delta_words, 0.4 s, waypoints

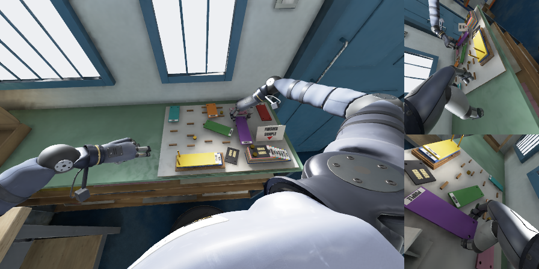R 207 549 490, 0 100 0, -100 0 -7, 52, tips 15 11 124, 23 78 125, 7 78 125, -9 41 58, -21 40 53. L -260 488 238, -5 92 39, -95 8 -30, 72, tips 15 -3 124, 24 -90 125, 6 -90 126, -10 -40 66, -21 -39 60. Base. Head -23 55. Camera 597, 0 82 57, 100 0 0

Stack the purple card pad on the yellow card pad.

R left 56 up 65 near 1 ccw 19 tipright 3 close 15t503537490i498481496m499480494r499501499l500500499 L right 0t500500500i500500500m500500500r500500500l500500500 B500500500
